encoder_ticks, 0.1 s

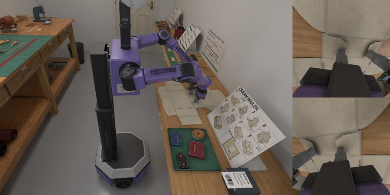R joints 104 6 41 68 -24 -54 47, 579 -27 25, 0 25 -97, 2 -97 -25, 0. L joints 101 21 50 75 -39 -57 52, 577 92 25, 1 -26 -97, 2 -97 26, 0. Torso joints 739. Base. Camera 44 -1055 841, 11 79 -60, 99 -11 5
3228,2120,2520,2817,1769,1430,2584,0,3198,2288,2614,2903,1608,1397,2643,0,739,0,0,2048

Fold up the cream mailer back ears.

3323,2122,2521,2867,1800,1368,2638,0,3286,2300,2617,2955,1631,1324,2708,0,739,0,0,2048
